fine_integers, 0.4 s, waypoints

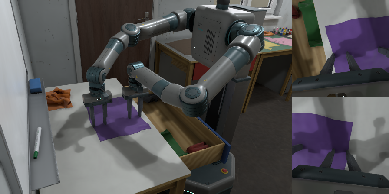R 739 37 794, 0 0 -100, 100 0 0, 46. L 549 38 794, 0 0 -100, 100 0 0, 46. Base. Camera 957 942 1469, -40 -77 -49, -90 44 5
73940,3740,79360,22218,22158,-15,4625,54880,3777,79362,-22257,-22171,-25,4583,0,0,0

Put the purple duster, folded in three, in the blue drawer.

73883,3722,79130,22214,22155,-23,3627,54860,3729,79065,-22258,-22179,-35,3779,-7,14,2
